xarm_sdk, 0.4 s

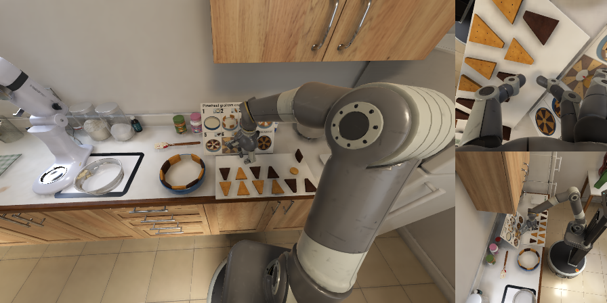R 531 183 104, 4 3 -100, 75 66 5, 20, tips 0 -23 176, 30 122 159, 0 21 178, -30 125 157. Base. Head 11 47. Camera 18 171 694, 67 13 -73, 18 -98 0
arm.set_servo_cartesian([531.2, 183.2, 104.1, 177.4, 0.1, 131.6])
arm.set_gripper_position(114)
arm.move_thumb(0.0, -22.8, 175.7)
arm.move_index(30.3, 122.2, 159.3)
arm.move_middle(0.0, 20.9, 178.0)
arm.move_ring(-30.3, 124.6, 157.1)
base.move(0.0, 0.0, 0.0)
head.move(10.7, 47.1)

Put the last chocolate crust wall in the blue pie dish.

arm.set_servo_cartesian([564.6, 82.0, 105.0, 177.4, 0.3, 93.4])
arm.move_thumb(0.0, -22.3, 175.6)
arm.move_index(30.3, 124.9, 156.7)
arm.move_middle(0.0, 21.0, 178.0)
arm.move_ring(-30.3, 124.1, 157.2)
head.move(10.6, 47.1)
